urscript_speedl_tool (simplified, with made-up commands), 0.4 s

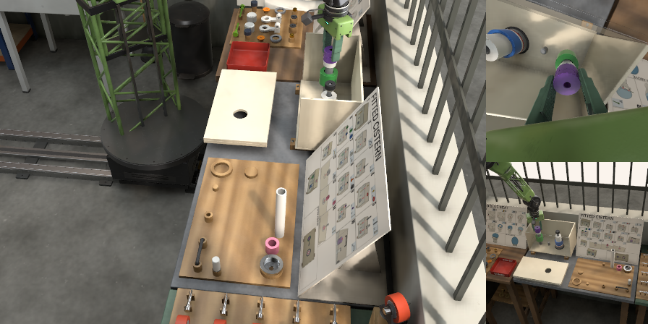R 234 860 1274, 0 100 0, -39 0 92, 39. Base. Camera 1819, -1 71 70, 100 2 0

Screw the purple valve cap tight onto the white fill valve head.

speedl(in_tool([0.000, 0.000, 0.000, 0.00, 0.00, 0.01]), a=5)
rq_move(132)
set_base([0.000, 0.000, 0.000])
